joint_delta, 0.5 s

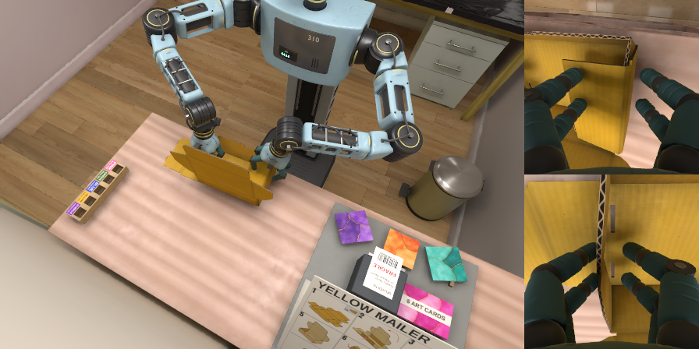R joints 96 39 -104 100 86 -75 -32, 505 -143 38, 13 1 -99, -6 100 0, 20, tips 19 -18 131, 19 19 131, -19 19 131, -19 -19 131. L joints 72 35 -70 104 83 -88 -20, 458 55 75, 2 -25 -97, -6 97 -25, 55, tips 19 36 131, 19 -36 131, -19 -36 131, -19 35 131. Torso joints 647. Base. Camera 888 258 911, -42 -22 -88, -46 89 0

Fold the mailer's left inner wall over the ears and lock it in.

R495494499500494505507480t500515495i500479493m500479493r500521493 L500499499499499499500499t500501501i500501500m500501500r500500500 B500500500
